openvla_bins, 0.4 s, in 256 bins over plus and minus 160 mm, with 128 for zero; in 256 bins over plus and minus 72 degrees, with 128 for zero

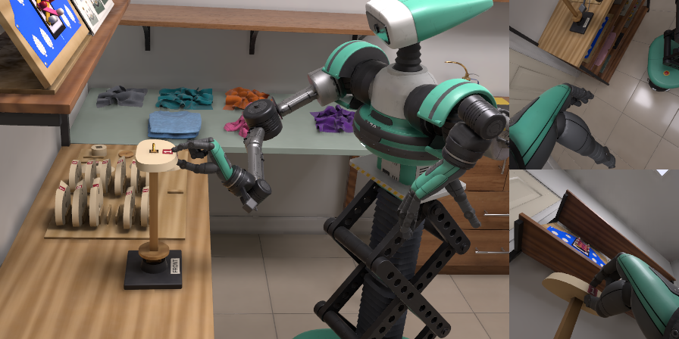R -181 -33 1482, -99 -2 -13, 8 -91 -40, 4, tips 15 33 124, 16 60 125, 7 45 63, -10 43 56, -22 41 51. L 341 101 1160, 27 92 27, 88 -13 -45, 96, tips 15 12 123, 21 -106 124, 4 -106 125, -13 -107 122, -28 -104 102. Base. Camera 910, 6 -91 -41

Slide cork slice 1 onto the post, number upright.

128 129 128 128 128 128 21 127 117 131 127 139 131 128 128 128 128 128 128 128 128 128 128 128 128 128 128 128 255 128 128 128 128 128 128 128 128 128 128 128 128 128 128 128 128 128 128
